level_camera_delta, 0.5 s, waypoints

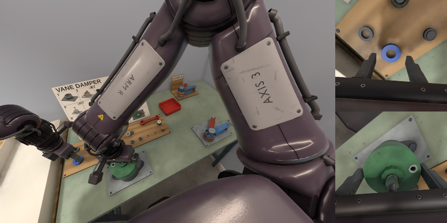R -176 477 161, 1 100 0, -100 1 4, 110. L -438 527 205, 1 100 0, 95 0 -32, 57. Base. Camera 571, 0 72 69, 100 0 0

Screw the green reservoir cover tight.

R499500500500475500455 L500500500 B500500500
